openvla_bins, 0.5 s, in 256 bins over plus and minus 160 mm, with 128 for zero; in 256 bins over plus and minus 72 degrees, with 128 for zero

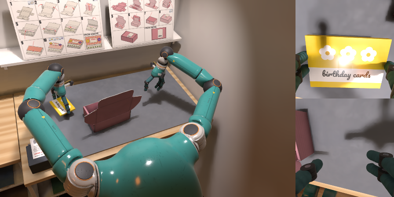R 25 -62 1323, -32 76 56, 78 -13 62, 70, tips 0 -44 146, 12 43 147, -12 43 146. L -479 29 1256, -13 71 69, 67 58 -46, 119, tips 0 73 146, 12 -64 147, -12 -64 147. Base. Camera 1024, 13 -71 -69

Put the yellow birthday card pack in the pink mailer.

128 128 128 128 128 128 142 128 128 128 128 128 128 128 128 128 146 118 117 134 94 95 212 128 128 128 128 128 128 128 128 128 128 128 128
